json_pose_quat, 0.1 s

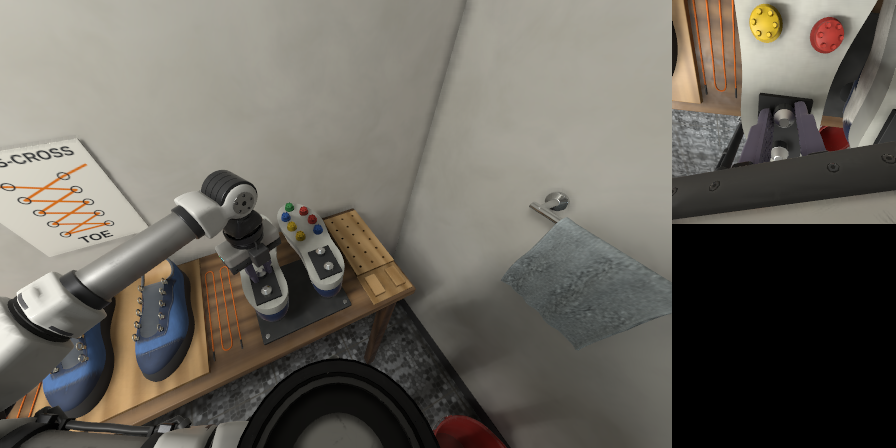R 548 178 172, 0 0 -100, 73 -68 -1, 25. Base. Camera 251 2 640, 70 1 -72, 2 -100 0
{"arm": {"position": [0.548, 0.178, 0.172], "rotation": [0.002, -0.917, -0.398, 0.001], "gripper": 0.025}, "base": [0.000, 0.000, 0.000]}

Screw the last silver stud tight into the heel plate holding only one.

{"arm": {"position": [0.548, 0.178, 0.173], "rotation": [0.002, -0.918, -0.397, 0.001], "gripper": 0.011}}
